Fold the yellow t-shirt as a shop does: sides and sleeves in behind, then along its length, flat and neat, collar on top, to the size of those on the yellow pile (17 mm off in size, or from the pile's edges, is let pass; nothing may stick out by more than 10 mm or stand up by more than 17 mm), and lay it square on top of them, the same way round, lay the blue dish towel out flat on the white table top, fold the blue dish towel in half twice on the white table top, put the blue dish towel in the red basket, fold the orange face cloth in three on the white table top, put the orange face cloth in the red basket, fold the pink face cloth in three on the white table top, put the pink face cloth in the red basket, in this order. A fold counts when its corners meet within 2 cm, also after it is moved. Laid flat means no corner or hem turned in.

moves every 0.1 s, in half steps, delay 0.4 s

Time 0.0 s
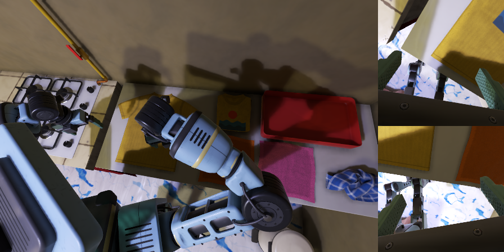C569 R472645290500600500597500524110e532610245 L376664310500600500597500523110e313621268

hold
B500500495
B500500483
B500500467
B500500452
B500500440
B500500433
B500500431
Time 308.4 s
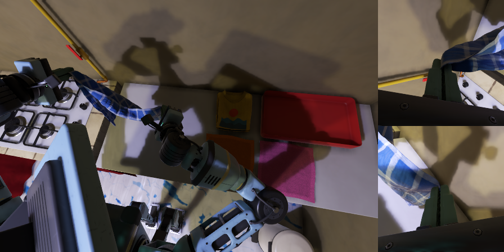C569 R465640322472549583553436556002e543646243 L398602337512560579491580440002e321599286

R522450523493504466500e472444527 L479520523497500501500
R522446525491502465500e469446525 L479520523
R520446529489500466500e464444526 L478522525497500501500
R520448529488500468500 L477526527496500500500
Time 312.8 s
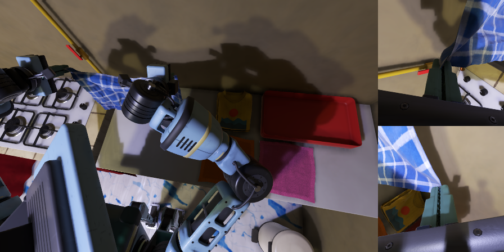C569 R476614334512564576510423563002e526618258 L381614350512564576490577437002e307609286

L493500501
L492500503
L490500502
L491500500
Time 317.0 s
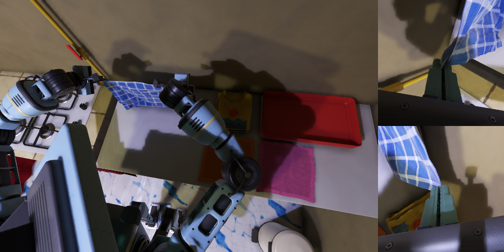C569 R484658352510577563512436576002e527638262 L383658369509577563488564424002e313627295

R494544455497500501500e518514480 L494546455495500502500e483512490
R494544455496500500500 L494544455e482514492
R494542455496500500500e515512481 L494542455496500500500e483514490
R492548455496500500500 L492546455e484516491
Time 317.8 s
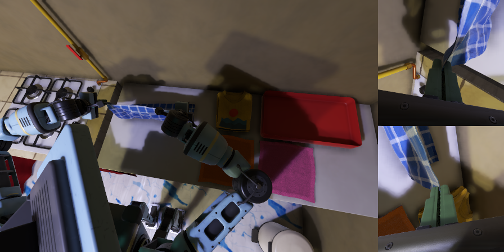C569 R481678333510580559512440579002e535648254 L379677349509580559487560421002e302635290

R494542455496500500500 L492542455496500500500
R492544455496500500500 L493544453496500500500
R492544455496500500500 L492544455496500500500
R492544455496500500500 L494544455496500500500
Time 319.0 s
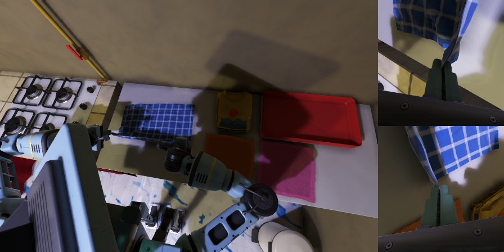C569 R477705304508585552514447584002e541660242 L375705320508585552487553416002e295647285

R492540450494500499500 L492540450494500499500
R493536453493500501500 L492536450493500501500
R494528460 L494526460
R497516472 L497516472
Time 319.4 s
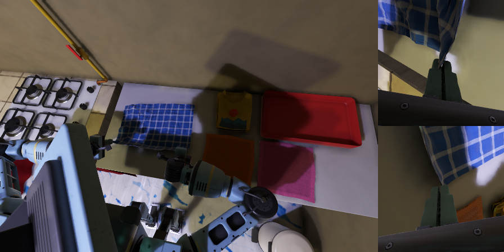C569 R475714294507587550514450585002e542663238 L373714310507586550487550415002e294652284

R498508484 L498508486
R498502495
hold
hold
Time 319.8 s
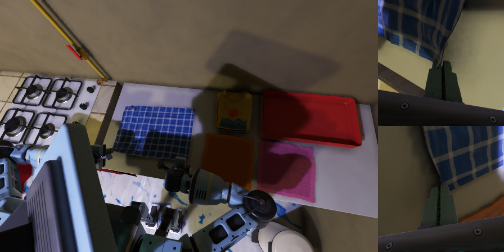C569 R473722284507588546514453587002e542667235 L372722301507588547486547413002e293657283

hold
R501498498498500499528 L501498498497500501528
R501496498497500501500 L500496496496500500500
R499496497496500500500 L500494496496500500500
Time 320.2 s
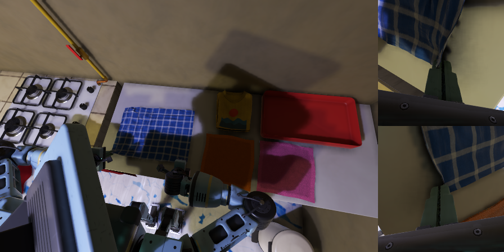C569 R473723282507588546514453587002e542668235 L371723299507588546486547413002e293658282

R499494497496500500500 L499494497496500500500
hold
hold
L500500500
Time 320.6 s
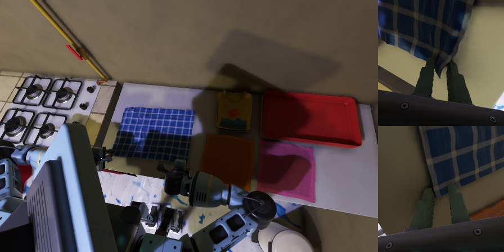C569 R473722282507589545514454588029e542667235 L371722298507589545486545412026e293658282

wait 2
R501494492493500501500 L496492494493500501500
R504484486486500502500 L494482489486500502500
R505468485479500504500 L492468488479500504500e495464502
R504456486474500504500 L492458488474500504500
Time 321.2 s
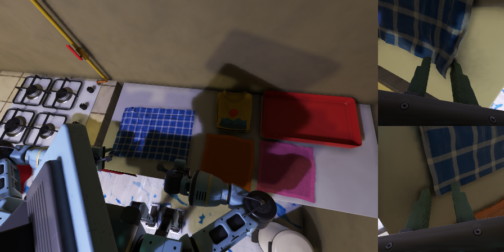C569 R473722282507590544514456589030e542667235 L371722298507590543486544411030e293657282

R503450499474500504500 L496448498476500505500
R503450512479500504500e496460524 L501448513479500504500
R506452527481500503500e496466524 L505452528481500503500
R506456536484500502500 L506456536484500502500
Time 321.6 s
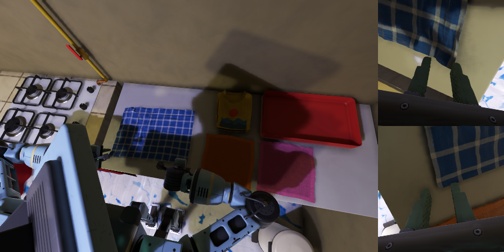C569 R474717279505594533515467593030e543664235 L370717296505594532485533407030e292653282

R505462542487500501500 L508460541486500502500
R507466543488500501500 L507466543488500503500
R506472536490500502500 L506472536490500502500
R503482523493500501500 L503482523
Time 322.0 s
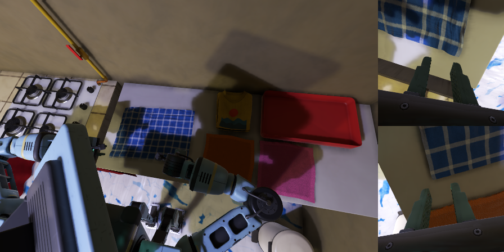C569 R474707281503598519515481597030e543656240 L370707298503598519485519403030e292645283

R501490512 L501490512498500499500
hold
hold
hold
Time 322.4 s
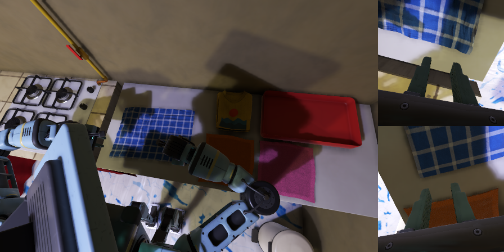C569 R476699291501600509516491598030e540653245 L372699307501600509484509402030e296641286

hold
hold
L498502499
hold
L500502500
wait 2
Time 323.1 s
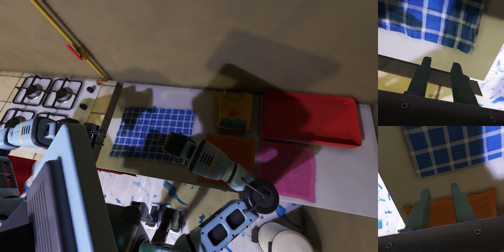C569 R476698291501600509516491598030e540652246 L372698308502600509484509402030e296641287

R502502521498500499503 L503500519499498502503
R503504543 L507502538497498501500
R503506565496498500500 L512504556496498500500e525496518
R504506579496496500500 L513506567496498500500e532494521
R506506584496496500500 L513504574497498501500
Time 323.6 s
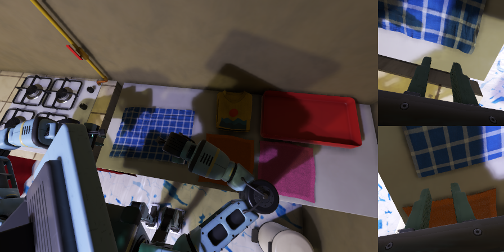C569 R476698291501600509516491598030e540652246 L372699308501600509484509402030e296641286

R505506586496498500500 L513506574497496501500
R505508586496498500500 L513508574496496500500
R505508586497498501500e456494544 L515510575496498500500
R505514586497498501500 L515514575497498501500
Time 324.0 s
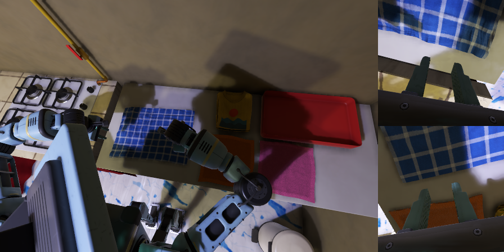C569 R477699304501600506514494599033e535653252 L374699319501600506486506401033e301640290

R506518584498498499500 L513518574497498501500
R504526583498498499500 L513526574
R503532580500498500500 L514534572500498500500e561512521
R501542575 L513542569
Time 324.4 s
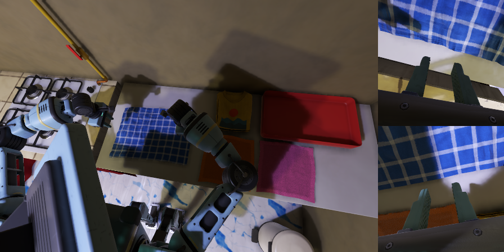C569 R478701322500600502512498599033e526653262 L377701335500600502488502401033e310642295

R501546571 L511544564
R501540555 L508540550
R501528538 L506528536
R502514521 L504512520502500501500
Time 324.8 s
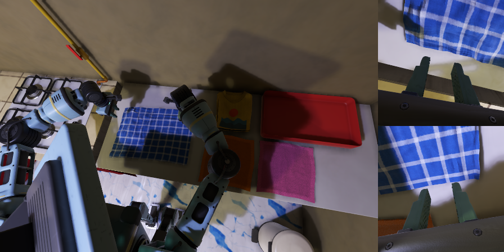C569 R479706340499600499511501599033e513654271 L380707351500600500489499401033e323645300

hold
hold
hold
hold
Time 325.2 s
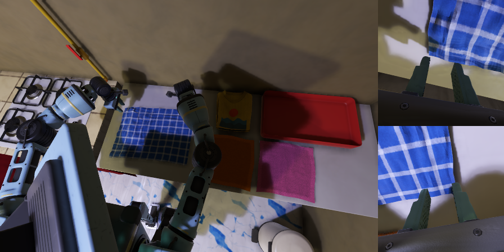C569 R479714351499600500511500599033e500656278 L382714361500600499490499401033e335650302

hold
hold
hold
hold
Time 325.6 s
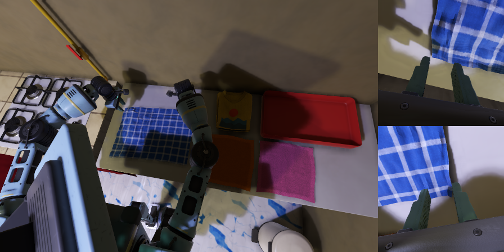C569 R479715353500600500511500599033e498656278 L382715363500600500490500401033e336650302

R502508501 L503506503
R505514502 L505512504
R507522503 L508522506
R509526504 L509526509
R510528502 L507528508
R508528501 L504528506
R504524502 L504524502
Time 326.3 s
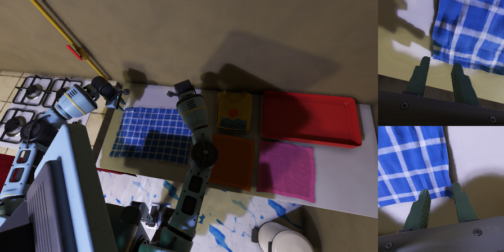C569 R480716353500600500511500599033e498657278 L382716363500600500490500401033e337651302

R500516500 L502516501
R500506500 L500508500
R500502500500500500497
R500500500500500500496
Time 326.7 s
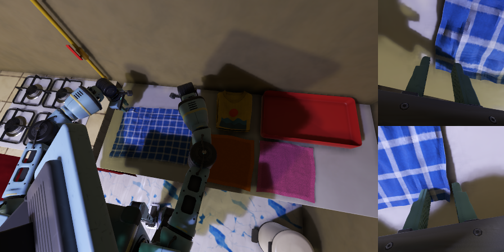C569 R482722354499600500511500599033e496659278 L384722365500600500490500401033e341654302

R500500500
R500500500498500499503
R500500500
hold
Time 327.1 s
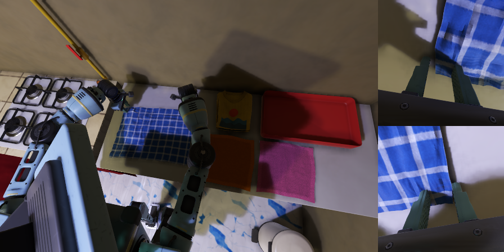C569 R482724354499600501511500599030e496660278 L384724365500600500490500401033e342655302

hold
R502502501 L500502500
R500504500 L500504500
R498506499 L500506500
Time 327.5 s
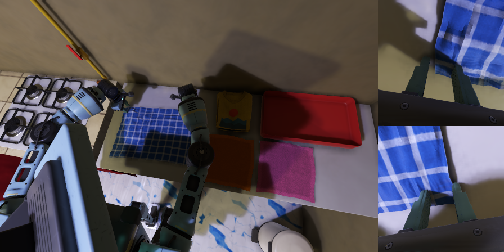C569 R482724354500600500511500599032e495660278 L384724365500600500490500401033e342655302

R500506500 L500506500
R500508500 L500508500
hold
hold
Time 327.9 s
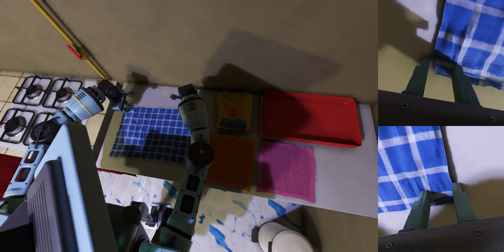C569 R482725354500600500511500599032e494660278 L384725365500600500490500401033e342656302

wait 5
R500508500500500500497 L500508500500500500497
R500508500500500500496
hold
R500508500500500500497 L499506502500500500497
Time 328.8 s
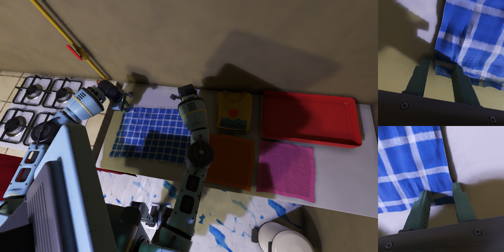C569 R482725354500600500511500599032e494661278 L384725365500600500490500401033e342656302

hold
R500510500500500500497 L501508503502500501497
hold
R500508500500500500497 L499506502500500500497
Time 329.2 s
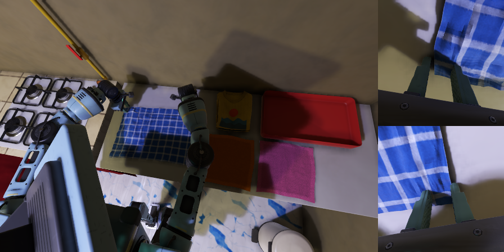C569 R482725354500600500511500599028e494661278 L384725365500600500490500401030e342656302

hold
R502508501499500502497 L499508502500500500497
hold
R502508501500500500497 L500508500500500500497
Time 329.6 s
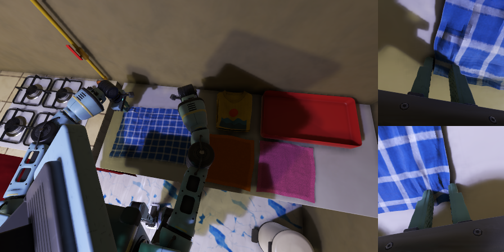C569 R482725354500600501511499599023e495661278 L384725365499600500490500401024e342656302

hold
R500510500498500499497 L500508500500500500497
hold
R500508500500500500497 L500508500500500500497
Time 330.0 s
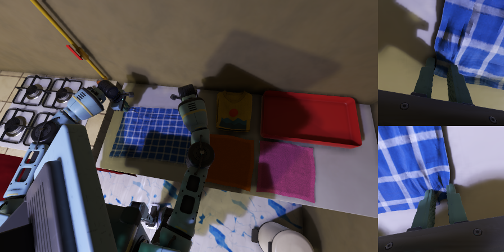C569 R482725354499600500511500599018e495661278 L384725365500600500489500401020e342656302

hold
R502508501500500500497
L498508499499500502497
R501508498500500500497
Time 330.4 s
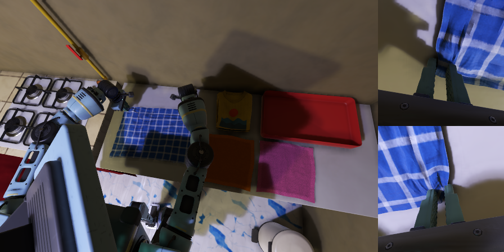C569 R482725354500600500511500599012e494661279 L384725365500600500489500401016e342656302

hold
hold
R500510500498500499508
hold
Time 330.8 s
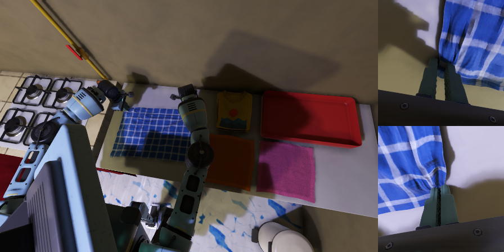C569 R482725354499600500511500599003e494661278 L384725365500600500489500401012e342656302

L500508500500500500497
R503508499 L500508500500500500508
L498508499500500500497
hold
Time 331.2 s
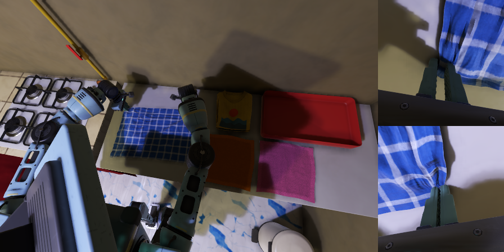C569 R482725354500600501511499599002e495661278 L384725365500600500489500401012e342656302

L497508501
hold
L497508501499500502497
R500510500
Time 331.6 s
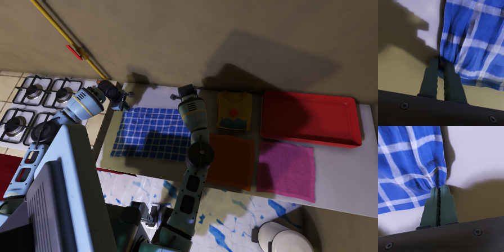C569 R482725354500600500510500599002e495661278 L384725365500600500489500401009e342656302

hold
hold
hold
hold
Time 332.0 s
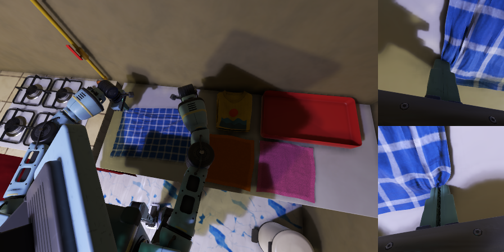C569 R482725354500600500510500599002e495661278 L384725365500600500489500401000e342656302

L499500502
L500492500500498500500
L499480497
R501508498 L500472496
L498476495
L500486496
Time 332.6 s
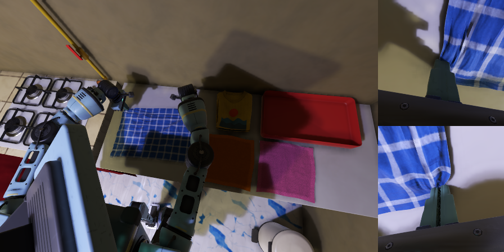C569 R482725354500600500510500599002e494661278 L384725365499600500489500401000e342656302

L499494497
hold
hold
R500500500
